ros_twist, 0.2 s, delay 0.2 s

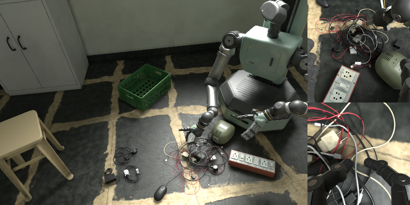R 627 -188 69, 51 -26 -82, -40 -91 4, 16, tips 0 -18 145, 23 102 129, 0 16 146, -23 102 129. L 486 102 313, 50 -58 -64, -77 -64 -1, 126, tips 0 76 145, 23 -74 147, 0 -74 147, -23 -74 147. Camera 1421 383 1405, -48 -54 -69, -68 73 -9

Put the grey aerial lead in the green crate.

right_twist: {linear: {x: -0.001, y: 0.001, z: -0.003}, angular: {x: 0.00, y: 0.00, z: 0.00}}
right_gripper: {position: 0.016}
right_thumb: {thumb_x: 0.000, thumb_y: 0.000, thumb_z: 0.000}
right_index: {index_x: 0.000, index_y: 0.000, index_z: 0.000}
right_middle: {middle_x: 0.000, middle_y: 0.000, middle_z: 0.000}
right_ring: {ring_x: 0.000, ring_y: 0.000, ring_z: 0.000}
left_twist: {linear: {x: 0.001, y: 0.002, z: -0.002}, angular: {x: 0.00, y: 0.00, z: 0.00}}
left_gripper: {position: 0.126}
left_thumb: {thumb_x: 0.000, thumb_y: 0.000, thumb_z: 0.000}
left_index: {index_x: 0.000, index_y: 0.000, index_z: 0.000}
left_middle: {middle_x: 0.000, middle_y: 0.000, middle_z: 0.000}
left_ring: {ring_x: 0.000, ring_y: 0.000, ring_z: 0.000}
